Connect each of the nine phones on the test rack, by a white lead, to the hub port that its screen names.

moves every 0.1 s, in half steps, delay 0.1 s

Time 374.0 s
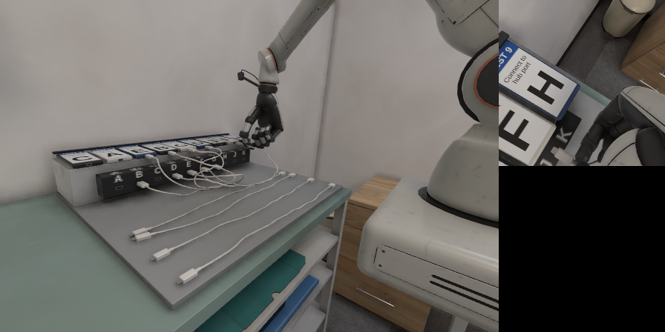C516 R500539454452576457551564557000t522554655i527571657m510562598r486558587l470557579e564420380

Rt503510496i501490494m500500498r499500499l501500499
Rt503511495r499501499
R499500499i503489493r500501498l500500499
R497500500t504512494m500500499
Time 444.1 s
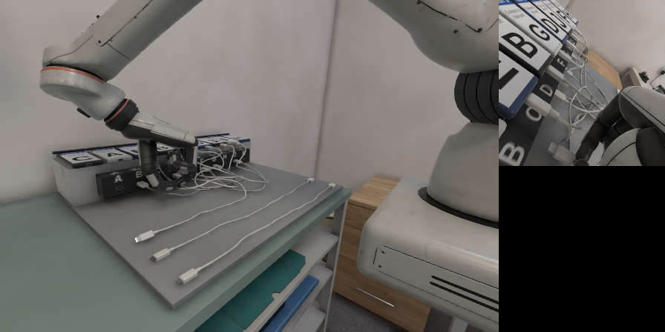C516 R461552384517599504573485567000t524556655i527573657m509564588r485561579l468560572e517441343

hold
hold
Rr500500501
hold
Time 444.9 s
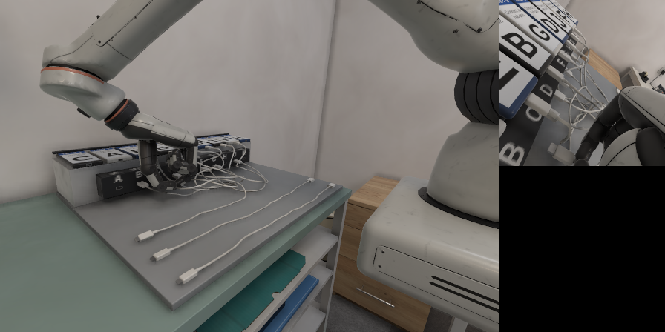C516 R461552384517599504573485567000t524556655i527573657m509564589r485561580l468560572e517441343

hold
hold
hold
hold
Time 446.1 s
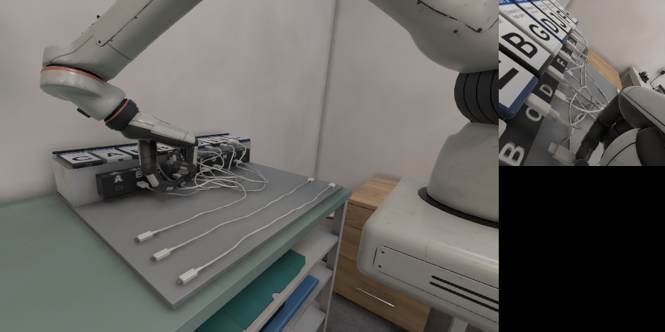C516 R461552384517599504573485567000t524556655i527573657m509564589r486561579l468560572e517441343

hold
hold
hold
hold
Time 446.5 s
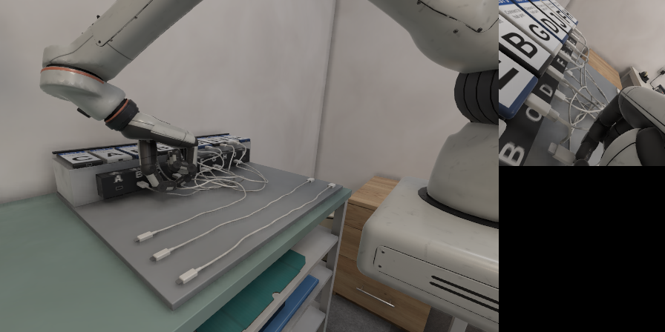C516 R461552384517599504573485567000t524556655i527573657m509564589r486561579l468560572e517441343

hold
hold
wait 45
R500498503498500504500
R497498506495496510500
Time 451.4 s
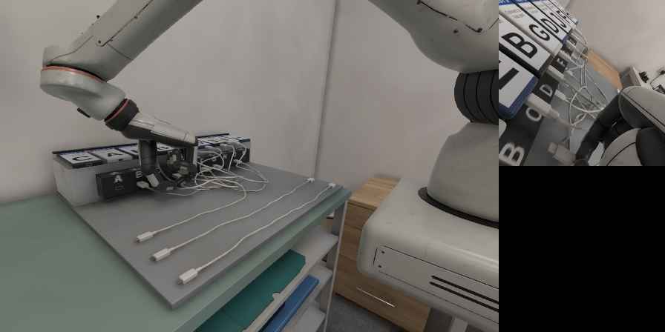C516 R460552385516599503573486567000t524556655i527573657m509564589r486561579l468560572e518441343

R493496510494494517500t502510495i502489493
R490496512494492520500
R493496512495492518500t503512494i503488492
R497498508495494513500t503514493i503486491
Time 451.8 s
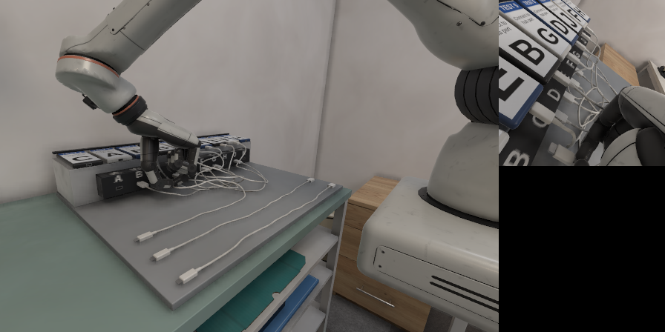C516 R457553387503600500570498571000t524556655i527572657m509564589r486561579l468560572e522435344

Rt503516491i504484489
R501496501500500503500t503515492i504485490
Rt502511495i502489493m500501499r500501499
Rt502509495i502491494
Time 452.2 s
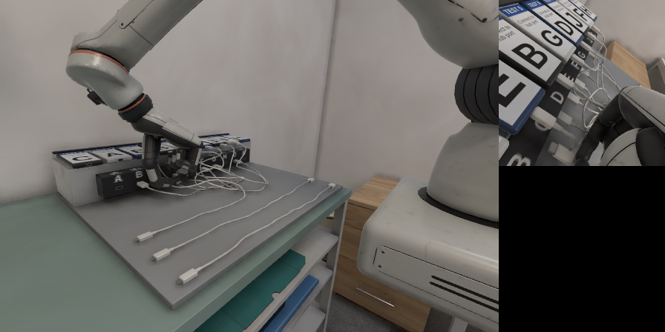C516 R457552387500600499569500572000t524556655i527572657m509564589r486561579l468560572e524433345

hold
Rm500500501
R500498503
R496498507
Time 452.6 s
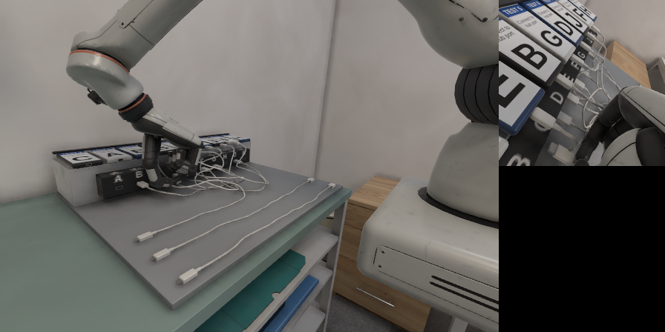C516 R457552387500600499569500572000t524556655i527572657m509564588r486562579l469560572e524433345

R494498508r499500500
R494498508
R494498508
R496498507
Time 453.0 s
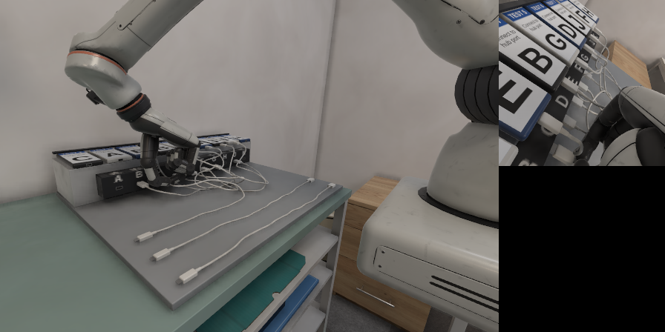C516 R455552389501600499569500572000t524556655i527572657m509564589r485561579l468560572e522435346

R497498506
R497498506499498501500
R496498507497498503500i502490494
R493496510t502511495i502488493
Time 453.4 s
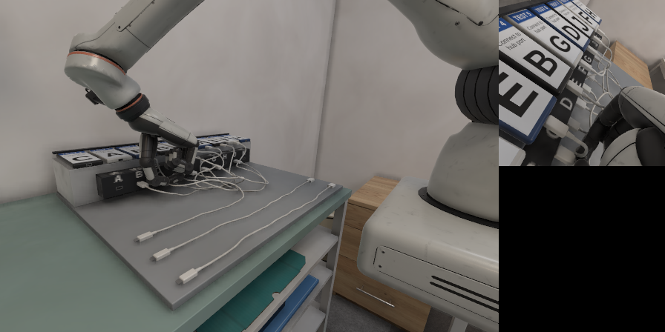C516 R454553390500600498569501572000t524556655i527573657m509564589r485561579l468560572e522435346

R491496511499500501500t503513493i503487491
R488496511t503515492i503485490
R487496512t503517491i504483489
R485496514t504519489i504482487
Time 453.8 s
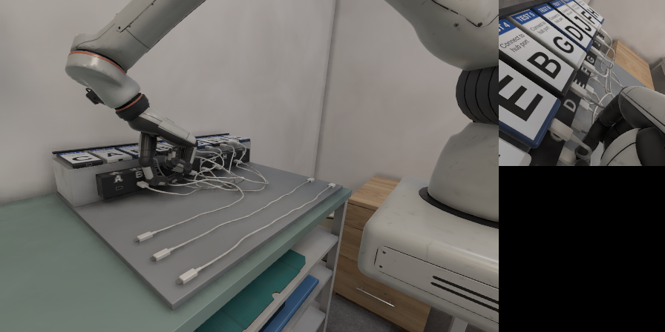C516 R453552391500600497569502572000t524556655i527573657m509564589r485561579l468560572e521437347

R490496512t504520489i504481487
hold
hold
hold
R496496507
